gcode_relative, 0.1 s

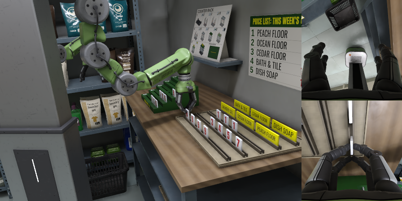R 313 -514 65, 0 0 -100, -40 92 0, 2, tips 19 -9 147, 18 9 147, -18 6 146, -18 -7 146. L 639 102 167, 0 0 -100, 0 -100 0, 126, tips 18 74 147, 18 -74 147, -18 -74 147, -18 74 147. Base. Camera -852 -596 503, 93 20 -31, 18 -98 -9

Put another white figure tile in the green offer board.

T1 G91 G1 X0.3 Y0.2 Z7.5 A0.0 B0.0 C0.0 S0.0
T1 M100 (index) 0.0 -1.3 -0.5
T1 M100 (middle) 0.0 -1.5 -1.0
T1 M100 (ring) 0.0 1.7 -0.7
